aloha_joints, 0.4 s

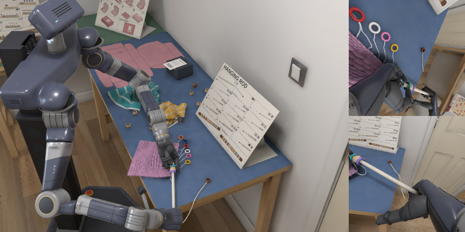R joints 88 43 -79 79 83 -64 -29, 464 -341 777, -3 42 -90, 97 23 7, 36, tips 60 -13 115, 21 42 62, 5 33 87, -10 37 59, -15 24 69. L joints 29 45 -95 90 48 -32 147, 454 -143 842, 11 -99 -3, -39 -7 92, 10, tips 18 -29 107, 18 -63 108, 6 -45 65, -10 -42 57, -22 -41 52. Torso joints 543. Base. Camera 560 -1169 1953, -7 77 -63, 100 7 -2
[0.514, 0.782, -1.664, 1.577, 0.841, -0.550, 2.564, 0.10, 0.018, -0.029, 0.107, 0.018, -0.063, 0.108, 0.006, -0.045, 0.065, -0.010, -0.042, 0.057, -0.022, -0.041, 0.052, 1.535, 0.748, -1.385, 1.382, 1.454, -1.109, -0.513, 0.37, 0.060, -0.013, 0.115, 0.021, 0.042, 0.062, 0.005, 0.033, 0.087, -0.010, 0.037, 0.059, -0.015, 0.024, 0.069, 0.543, 0.000, 0.000, 0.000]

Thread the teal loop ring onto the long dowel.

[0.515, 0.781, -1.665, 1.579, 0.840, -0.551, 2.564, 0.08, 0.018, -0.029, 0.106, 0.018, -0.063, 0.108, 0.006, -0.045, 0.065, -0.010, -0.041, 0.058, -0.021, -0.041, 0.052, 1.535, 0.748, -1.385, 1.382, 1.455, -1.110, -0.513, 0.37, 0.060, -0.013, 0.116, 0.021, 0.042, 0.062, 0.005, 0.033, 0.088, -0.011, 0.040, 0.057, -0.013, 0.024, 0.068, 0.543, 0.000, 0.000, 0.000]
